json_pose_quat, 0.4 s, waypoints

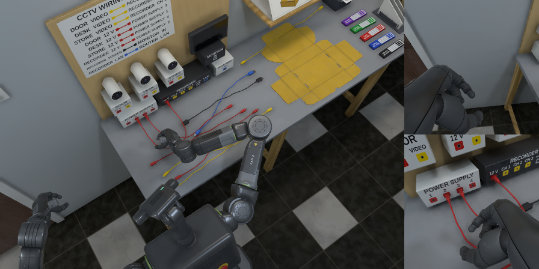R 562 -128 867, 40 57 -71, 78 -62 -6, 16, tips 14 25 125, 15 68 125, 6 43 74, -10 40 66, -21 39 59. L 465 299 1054, 12 -46 -88, -97 -24 0, 14, tips 15 -26 124, 15 -68 126, 6 -44 74, -10 -40 66, -22 -39 59. Base. Camera -120 43 2246, 39 -23 -89, -56 -83 -3
{"right": {"position": [0.562, -0.128, 0.867], "rotation": [0.189, -0.839, -0.391, -0.328], "gripper": 0.016, "thumb": [0.014, 0.025, 0.125], "index": [0.015, 0.068, 0.125], "middle": [0.006, 0.043, 0.074], "ring": [-0.010, 0.040, 0.066], "little": [-0.021, 0.039, 0.059]}, "left": {"position": [0.465, 0.299, 1.054], "rotation": [0.151, 0.764, -0.596, 0.194], "gripper": 0.014, "thumb": [0.015, -0.026, 0.124], "index": [0.015, -0.068, 0.126], "middle": [0.006, -0.044, 0.074], "ring": [-0.010, -0.040, 0.066], "little": [-0.022, -0.039, 0.059]}, "base": [0.000, 0.000, 0.000]}

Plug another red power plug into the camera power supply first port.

{"right": {"position": [0.526, -0.117, 0.867], "rotation": [0.248, -0.726, -0.569, -0.294], "thumb": [0.015, 0.025, 0.125], "ring": [-0.010, 0.040, 0.065]}, "left": {"thumb": [0.014, -0.027, 0.124], "index": [0.015, -0.068, 0.125], "little": [-0.021, -0.039, 0.059]}}
